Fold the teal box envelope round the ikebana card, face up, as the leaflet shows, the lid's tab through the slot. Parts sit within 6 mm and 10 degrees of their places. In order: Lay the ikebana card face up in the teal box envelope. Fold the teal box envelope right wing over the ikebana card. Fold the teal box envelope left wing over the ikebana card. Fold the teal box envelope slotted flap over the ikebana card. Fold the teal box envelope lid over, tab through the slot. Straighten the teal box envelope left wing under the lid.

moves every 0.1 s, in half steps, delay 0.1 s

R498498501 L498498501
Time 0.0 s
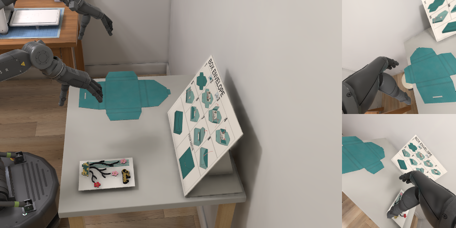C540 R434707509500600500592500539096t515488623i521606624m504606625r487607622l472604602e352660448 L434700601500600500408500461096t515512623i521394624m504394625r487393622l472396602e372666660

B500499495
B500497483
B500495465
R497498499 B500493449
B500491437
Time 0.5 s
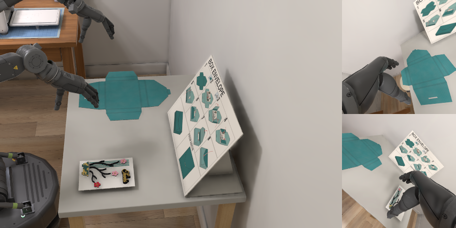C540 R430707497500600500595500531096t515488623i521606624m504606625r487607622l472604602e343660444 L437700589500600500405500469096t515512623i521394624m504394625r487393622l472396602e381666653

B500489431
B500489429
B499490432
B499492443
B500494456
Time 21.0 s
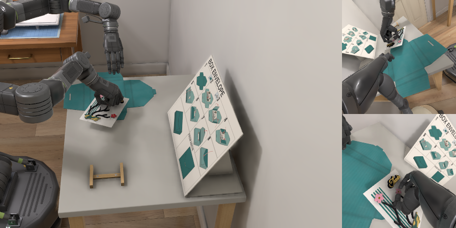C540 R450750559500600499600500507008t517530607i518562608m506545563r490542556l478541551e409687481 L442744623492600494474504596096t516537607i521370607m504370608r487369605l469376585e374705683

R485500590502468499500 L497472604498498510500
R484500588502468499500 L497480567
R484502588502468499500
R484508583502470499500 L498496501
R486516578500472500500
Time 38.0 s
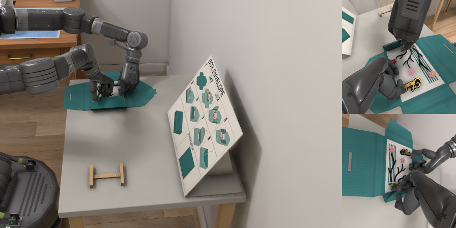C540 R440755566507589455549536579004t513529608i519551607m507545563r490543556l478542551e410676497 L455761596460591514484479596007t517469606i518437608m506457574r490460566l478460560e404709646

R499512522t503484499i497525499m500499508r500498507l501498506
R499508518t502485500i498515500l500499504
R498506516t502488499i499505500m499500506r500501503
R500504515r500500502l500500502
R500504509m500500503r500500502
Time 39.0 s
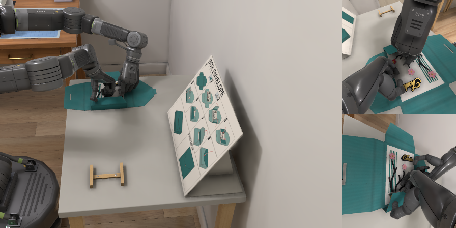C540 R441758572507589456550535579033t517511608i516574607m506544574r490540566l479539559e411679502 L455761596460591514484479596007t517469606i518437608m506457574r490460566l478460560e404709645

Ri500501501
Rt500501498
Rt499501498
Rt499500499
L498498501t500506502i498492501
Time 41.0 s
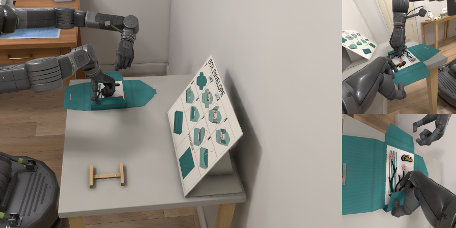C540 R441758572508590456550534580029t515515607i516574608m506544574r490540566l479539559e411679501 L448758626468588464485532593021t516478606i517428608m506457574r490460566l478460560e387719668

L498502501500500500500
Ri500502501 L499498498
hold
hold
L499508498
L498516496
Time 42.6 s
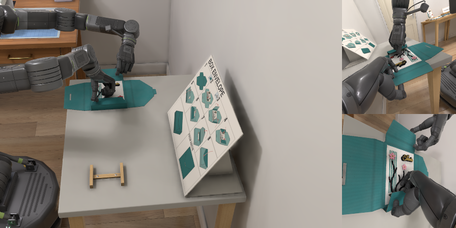C540 R441758572508590456550535580029t516514608i516574608m506544574r490540566l479539559e411679501 L449759621468588466485531594021t516479606i517428608m506457574r490460566l478460560e388718667

L501470487510500502500
L500472485510500502500
L500482489507500501500
Rt500501500
L499498498502500499500t501499500
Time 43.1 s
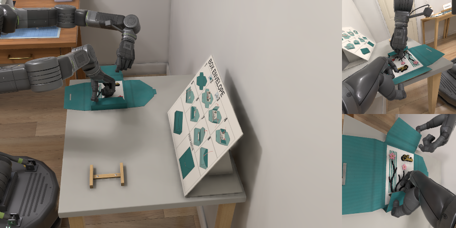C540 R441758572508590456550534580030t516514608i516574608m506544574r490540566l479539559e411679501 L449753619467590471484525596021t516479607i517428608m506457574r490460566l478460560e389715667

hold
hold
hold
L499492494504500500500i501505500
L500488491507500501500t499500500
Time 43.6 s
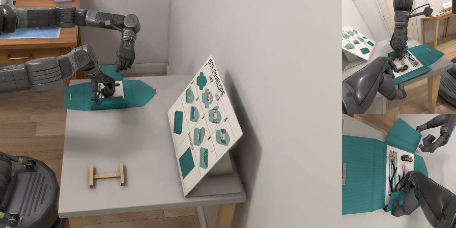C540 R441758572508590456550534580029t516515608i516574608m506544574r490540566l479539559e411679501 L449753619467590472484523596020t517478607i517429608m506457574r490460566l478460560e389715667

L501484488510500502500i501505500
L502486490510500502500i501505500
L501486488512500501500i500505500
L500488489512500501500i500505500
L500488489512500501500i500505500
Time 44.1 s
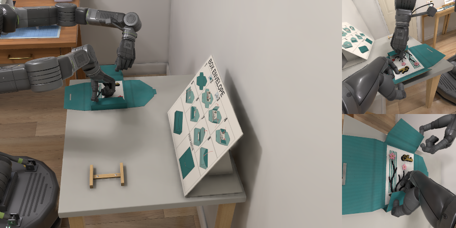C540 R441758572508590456550534580029t516515608i516574608m506544574r490540566l479539559e411679501 L450751617465592480484515598016t516478607i518438608m506457574r490460566l478460560e391712666

L500490489512500501500i501505500
L501490487512500501500i501505500
Rt499499500 L501490487512500501500i501505500
L502492484510500502500i500505500
L502492484510500502500i500505500
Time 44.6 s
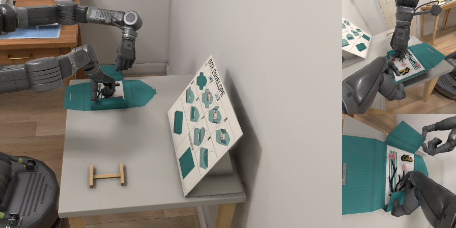C540 R441758572508590456550534580030t515514608i516574608m506544574r490540566l479539559e411679501 L450749614464592488484506598013t516478607i519445608m506457574r490460566l478460560e393710664

L502494484512500501500t501497499i500501499r500500499l501500499
L502494484512500501500t501492498i501505496m500500497r500500497l501500498
L501496482514500503500t501486496i502509493l501500497
L501498482519500503500t502485495i503511492m500500497r500500497
Rt501501500 L502498479526500504500m500500497r500500497l500500498e519476474
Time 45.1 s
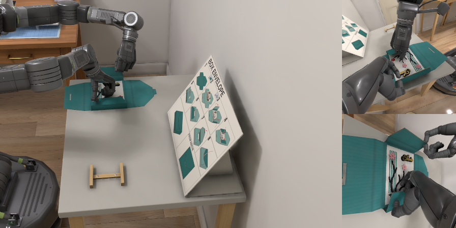C540 R441758572508590456550534580030t515514608i516574608m506544574r490540566l479539559e411679501 L451748611462592498484495599000t517467604i521453603m506457571r490460563l479460557e396707661

L503500477532502503500t502486494i502511494m500500497r500500497l500500498e524472465
L502502475535502504500i503513493m500500497r500500497l500500498e526472460
L502504475535500504500t502487493i503514492m500500497r500500497l501499498
L500508476536500506500m500500497l500499498
L500508480533500505500t502487491i503514490m500500497r500499497l500499498
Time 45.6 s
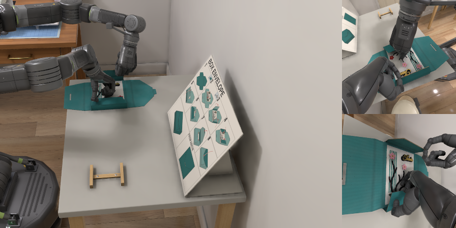C540 R441758572508590456550534580029t516515608i516574608m506544574r490540566l479539559e411679501 L452749607458588523485469594000t517466607i520453606m507457567r490460559l479459554e402701652

L498508495526500504500
L494508511517500504500m500499498l500499498
L494512520512500501500
L493518523512500501500m500499498r499499499
Rt500499500 L494524520512500501500
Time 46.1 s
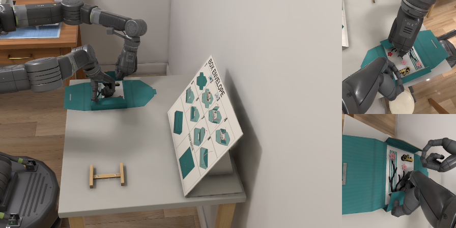C540 R441758572508590456550534580029t516515608i516575608m506544574r490540566l479539559e411679501 L451750609457583536485454588000t517466607i520453606m507455563r490459557l478458551e403700648

L495524513508500503500
L496514506494500501500i503514489r500498499
L495498504477500497500
L495488504466500493500
L495484504464500494500
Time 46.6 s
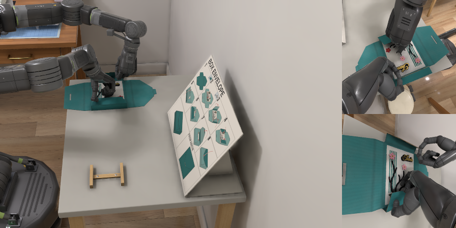C540 R441758572508590456550534580030t516514608i516574608m506544574r490540566l479539559e411679501 L451752611457586529485461591000t517466607i520453606m507455563r490457556l478458551e401702652

L495486504463500495500e481512537
L495488504463500495500
L496490506463500495500
L495490509464500494500
L496494506474500496500
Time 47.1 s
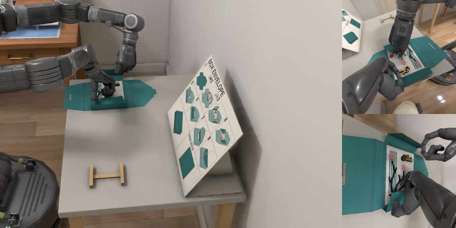C540 R441758572508590456550534580030t516514608i516574608m506544574r490540566l479539559e411679501 L451750612461592504484489598000t517466607i520453606m507455563r490457556l478458551e397705660

Rt500501501
hold
hold
hold
hold
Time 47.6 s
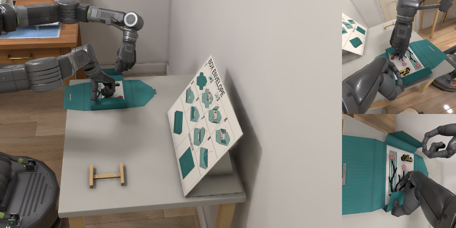C540 R441758572508590456550534580029t516515609i516574608m506544574r490540566l479539559e411679501 L451749612462593499483494598000t517466607i520453606m507455563r490457556l478458551e396707661

Ri500502500 Lt501489495i503513492m500500501
Rt500500499 Lt502492501i499501507m499503511r500500501
Lt499514515i497475519m498496536r500501502l500501501
R498508495t500499499 Lt498534517i499453519m497464557r500503506l500500503
Lt498541512i503449509m502438549r500502508l500501503
Ri500502501 Lt500532501i505467499m503450525r500500505l501502506
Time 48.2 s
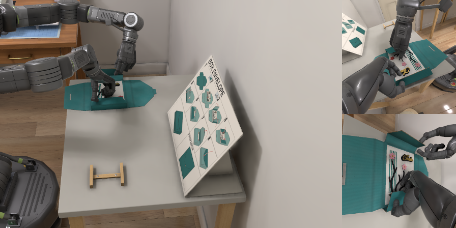C540 R441758572508590456550534580029t516515607i516574607m506544574r490540566l479539559e411679501 L451750612462593499484494598045t516489625i519418628m506440614r490459560l478459553e395707661

Ri500502502 Lt500516497i503485497m500475504r500499503l500501503
Rt500500501 Li503494498m500488499r500500502l500500502
Lt499503499l500500502
hold
Lr500501501l501501502
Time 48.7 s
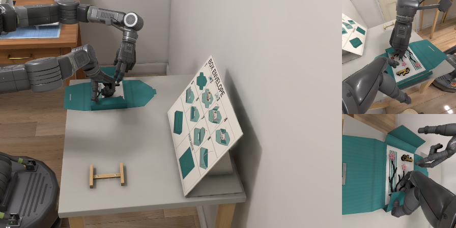C540 R441758572508590456550534580029t516514608i516574608m506544574r490540566l479539559e411679501 L451750612462593499484495599096t515512623i524396625m506395625r490459565l478460558e395707662

Ri500503501
Li498494498m498511501
Lm497513501
Li499495498m498513501
Li500495498m499513500
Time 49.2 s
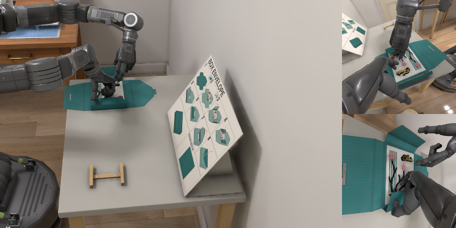C540 R441758572508590456550534580029t515514608i516574608m506544574r490540566l479539559e411679501 L451750612462593499484495598096t515512623i522392624m504406626r490460566l479461560e395707662

Li501495498m500512499
Li501495498m500512499
Li501495497m500510499
Li500495497m500509500
Li500495497
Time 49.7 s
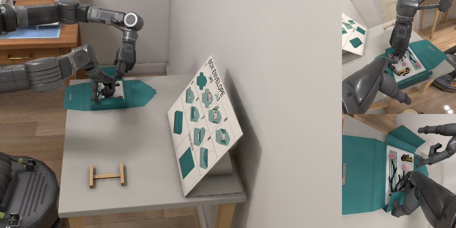C540 R441758572508590456550534580029t515514608i516574608m506544574r490540566l479539559e411679501 L451750612462593499484495599092t515513623i523387621m504424625r490460566l479461560e395707662

hold
hold
Ri500502501 L508498483501488508500i500495497
L519500470501476517500
L526502460501470522500
L524502459502472519500i501495497
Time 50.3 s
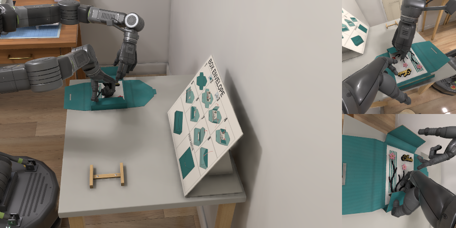C540 R441758572508590456550534580029t515514608i516574608m506544574r490540566l479539559e411679501 L453750609456590495475493597091t515513623i523386620m504427625r490460566l479461560e398707657

Rt499501500 L515500460500482511500
L507498462500494504500
L503500462498504501500i500495497
L500502461497510499500
L497506462496514500500i500495497
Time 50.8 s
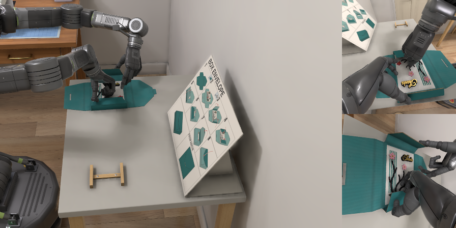C540 R441758572508590456550534580029t515515608i516574608m506544574r490540566l479539559e411679501 L456750600450586491467491594092t515513623i523384620m504427625r490460566l479461560e402708651

L496508465496516500500
L493510468497518499500i501495497
Rt500499500 L492510473502516499500
L496514480507510501500i500495497
L499516487512504501500i500495497
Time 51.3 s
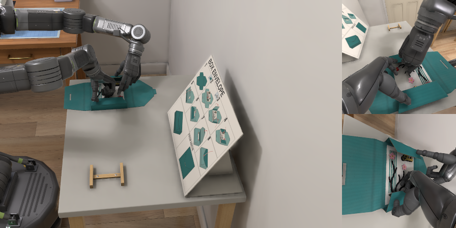C540 R441758572508590456550534580029t515515608i516574608m506544574r490540566l479539559e411679501 L455752593450586496480492598093t515513623i523383619m504427625r490460566l479461560e405709643

L499514494510502502500i500495497
L498510496506500499500i500495497
Rt501502499 L497510499504500500500i500495497e502496495
Rt501503498 L498510501i500495497
Rt501504498 Li500495497
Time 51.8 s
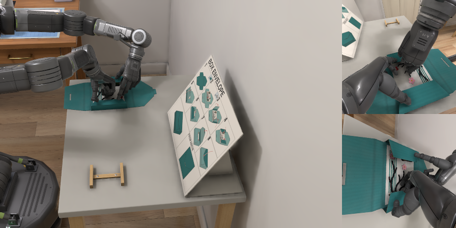C540 R441758572508590457550534580029t515515608i516574608m506544574r490540566l479539559e411679501 L455755592449586502481486597096t515513623i523378616m504427625r490460566l479461560e405708640

Rt501503499 Li500495497
Li500495496
hold
hold
hold
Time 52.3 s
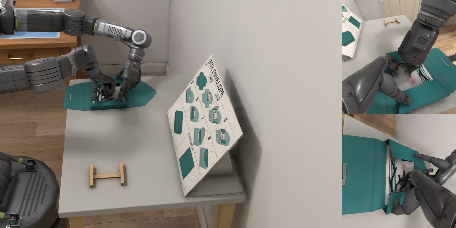C540 R441758572508590457550534580025t516519606i516575608m506544574r490540566l479539559e411679501 L455755592449586502481486597096t516513623i524372612m504428625r490460566l479461560e405708640

hold
hold
R494494492i500501500
R491480489498502501500t500503500i500497499m500500499r500500499
R478468485505512496500t500507499i501491498m500500497r500500497l500500498
R468462486514524492500t501511498i502488496
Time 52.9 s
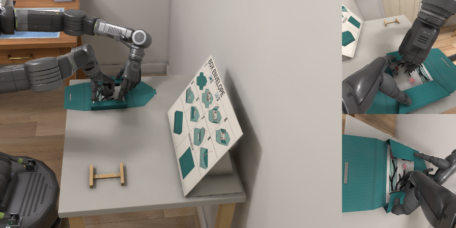C540 R440757571507590456550535579023t516520606i517573607m506544574r490540566l479539559e411676499 L455756592449586502481486597096t516513623i524371611m505428625r490460566l479461560e405708640

R459466485519534488500t501510498i502490497m500500497r500500497l501500497
R458470488520536487500t500494501i499504502m500500502r500500502l500499502
R455482491520532485500t500493502i499508503r500500502l500500502
R452492495521530482500l500500502
R448504496521528478500r500500501l500500501
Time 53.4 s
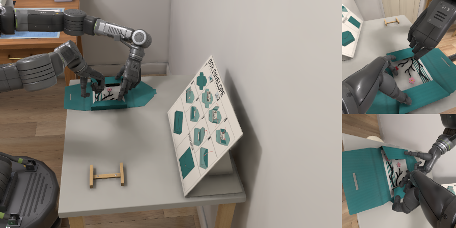C540 R430750569508595469572516568019t517523606i517570607m506544574r490540565l479539559e409671493 L455755592449586502481486597096t516513623i524371611m504428625r490460566l479461560e405708640

R447506499522528475500e502500510
R445510500522528475500
R446508502521528478500
R444510503521526478500
R445510500521526478500
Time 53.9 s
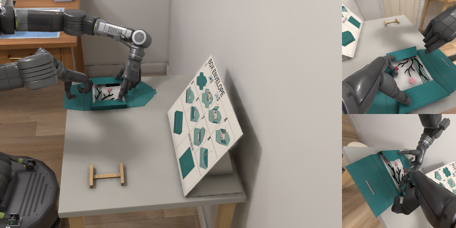C540 R419752569521596483586490550021t517522607i517572607m506544574r490540566l478539560e410674498 L455755592449586502481486597096t516513623i524371611m504428625r490460566l479461560e405708640

R445512498522528475500
R449514498521526478500
R456524500516520482500
R467532499509512490500
R480526500
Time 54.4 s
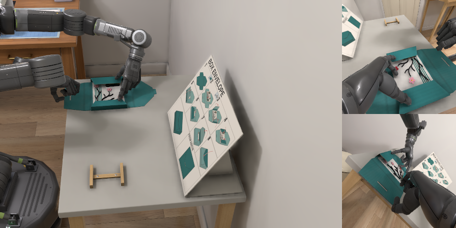C540 R408756569535593493590469530021t517522607i517572607m506544574r490540566l478539560e412684512 L455755592449586502481486597096t516513623i524371611m504428625r490460566l479461560e405708640

hold
R497502499500500500500
hold
hold
R499508498e502514495
R501518497e504526494
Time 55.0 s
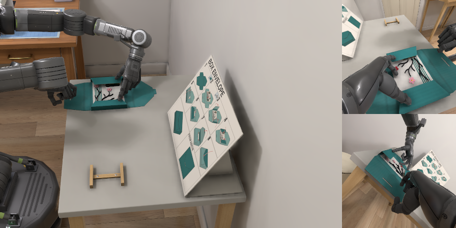C540 R406759569536593493590468528021t517522607i517572607m506544574r490540566l478539560e412686514 L455755592449586502481486597096t516513623i524371611m504428625r490460566l479461560e405708640

R501526497e505530496
R504524498
R514514503
R523504503
R523488503
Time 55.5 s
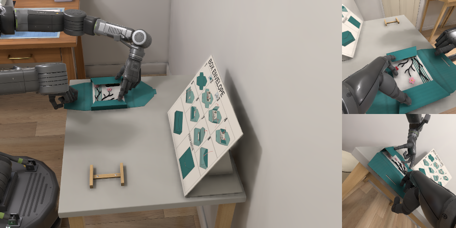C540 R408764570536593493590468528020t517522607i517571607m506544574r490540566l478539560e413690513 L455755592449586502481486597096t516513623i524371611m504428625r490460566l479461560e405708640

R518476501501500502500i499501501
R516462502498500510500
R516456502497500519500
R521452502497500523500e497474443
R523452503502500523500e496482436
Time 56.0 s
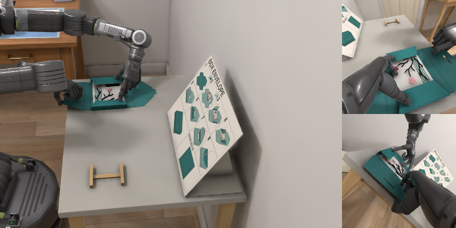C540 R412757570528595491592475529021t517522607i517572608m506544574r490540566l478539560e412683505 L455755592449586502481486597096t516513623i524371611m504428625r490460566l479461560e405708640

R528454503504504518500
R531454502506510513500
R536458502506514513500t499500499
R540462502507516512500
R546468500508520514500
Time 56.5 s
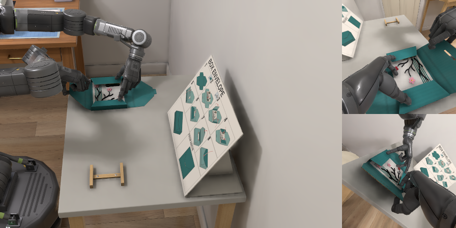C540 R419747571515599493597487522021t517522606i517572608m506544574r490540566l478539560e411679496 L455755592449586502481486597096t516513623i524371611m504428625r490460566l479461560e405708640

R545472498508522514500
R549474496510522513500
R550480495510522509500
R553486496508520508500
R552492495504518505500
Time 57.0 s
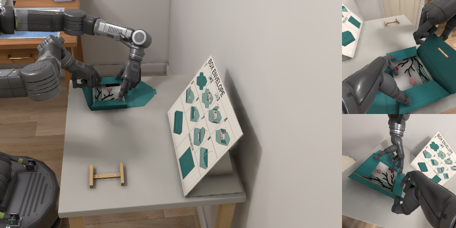C540 R430742571504600499600496504022t517521606i517572608m506544574r490540566l478539560e411679493 L455755592449586502481486597096t516513623i524371611m504428625r490460566l479461560e405708640

R550502495504516500500t499501500
R547512493507516495500
R542522490509514490500
R536528488511512486500
R531534486514512483500t500501501e501520488
